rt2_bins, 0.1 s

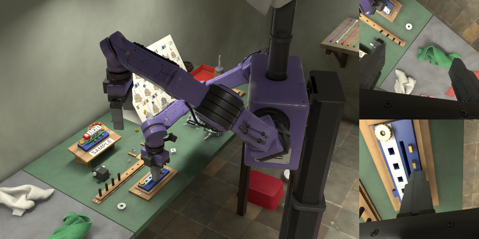R 438 69 871, 1 1 -100, -90 44 0, 0. L 485 234 1241, 0 0 -100, 0 100 0, 94. Base. Camera 158 1236 1916, 13 -82 -55, -99 -15 -1

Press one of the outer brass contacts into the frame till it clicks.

0 128 128 128 128 128 128 255 128 128 128 128 128 128 0 128 128 128
